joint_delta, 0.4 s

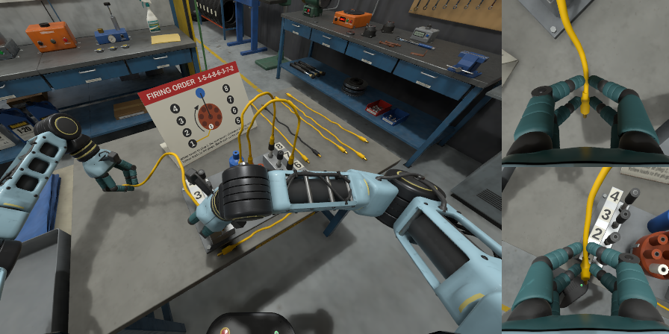R joints 66 16 -77 125 51 -86 135, 348 102 176, 30 43 -85, 82 -57 0, 3, tips 18 -11 129, 19 9 129, -19 12 130, -19 -13 130. L joints 41 51 -25 70 79 -104 -11, 492 386 92, -10 -39 -92, -97 25 -1, 3, tips 18 11 130, 19 -8 128, -19 -12 130, -19 12 130. Torso joints 754. Base. Head 0 49. Camera 132 2 591, 66 0 -75, 0 -100 0

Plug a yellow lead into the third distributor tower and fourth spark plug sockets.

R476646556531524665353497t500521488i500470481m500467479r500533479 L404515605575622532660497t500479489i500529481m500534478r500465478
